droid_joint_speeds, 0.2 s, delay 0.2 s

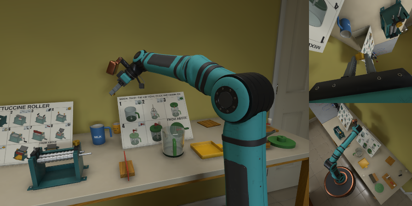R joints 1 1 83 42 70 -63, 752 132 317, 40 62 -67, -84 54 0, 25. Base. Camera -170 430 472, 84 -49 -23, -51 -86 -3

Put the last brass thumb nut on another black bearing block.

[-0.45, -0.07, 0.15, -0.30, -0.41, 0.51, 1.00, 0.000, 0.000, 0.00]
